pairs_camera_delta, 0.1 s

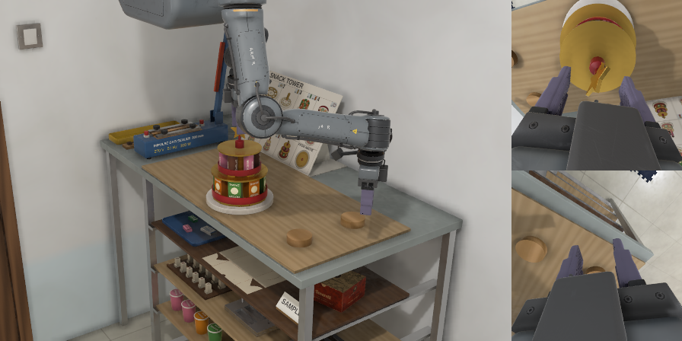R 291 92 1824, -1 92 38, -22 37 -90, 45. L -50 -135 2103, 0 93 38, -20 -37 91, 71. Base. Camera 935, 1 -92 -38

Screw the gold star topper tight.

R: position x=+0 y=+0 z=+0 | L: position x=+0 y=-14 z=-5 rotation rx=+0.2 ry=-24.8 rz=-9.9 | base forward=+0 left=+0 turn_left=+0.0
